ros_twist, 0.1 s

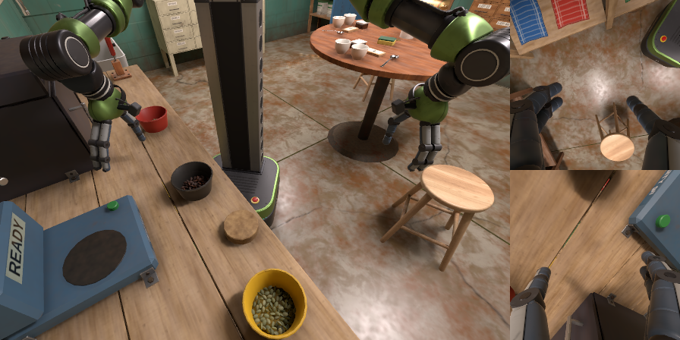R 586 -94 88, 18 -1 -98, 98 -3 18, 126, tips 0 -75 146, 12 74 147, -12 74 147. L 469 580 82, 14 -8 -99, -92 -38 -10, 94, tips 0 56 146, 12 -55 147, -12 -55 147. Camera 971 336 459, -70 -17 -70, -20 98 -3

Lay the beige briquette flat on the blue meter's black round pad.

right_twist: {linear: {x: -0.008, y: 0.000, z: 0.012}, angular: {x: -0.05, y: -0.35, z: -0.06}}
right_gripper: {position: 0.126}
right_thumb: {thumb_x: 0.000, thumb_y: 0.000, thumb_z: 0.000}
right_index: {index_x: 0.000, index_y: 0.000, index_z: 0.000}
right_middle: {middle_x: 0.000, middle_y: 0.000, middle_z: 0.000}
left_twist: {linear: {x: 0.085, y: -0.126, z: -0.009}, angular: {x: -0.10, y: -0.21, z: 0.60}}
left_gripper: {position: 0.083}
left_thumb: {thumb_x: 0.000, thumb_y: -0.090, thumb_z: 0.002}
left_index: {index_x: 0.000, index_y: 0.047, index_z: 0.008}
left_middle: {middle_x: 0.000, middle_y: 0.047, middle_z: 0.008}
